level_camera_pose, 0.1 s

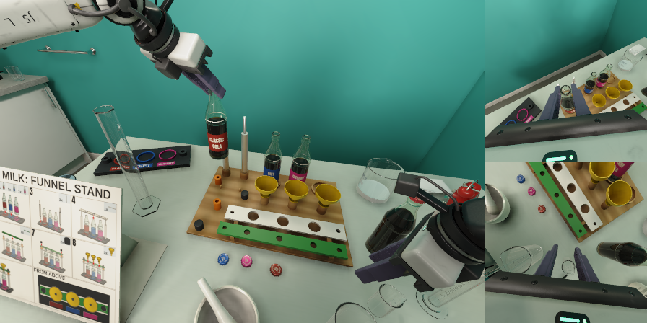R 250 402 181, -16 96 22, 81 0 58, 42. L -70 169 503, 39 71 59, 83 0 -55, 27. Base. Head 12 38. Camera 523, 0 62 79, 100 0 0
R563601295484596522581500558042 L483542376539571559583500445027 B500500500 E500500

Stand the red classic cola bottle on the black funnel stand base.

R563600295485596522581500558042 L471543381535571562587500451016
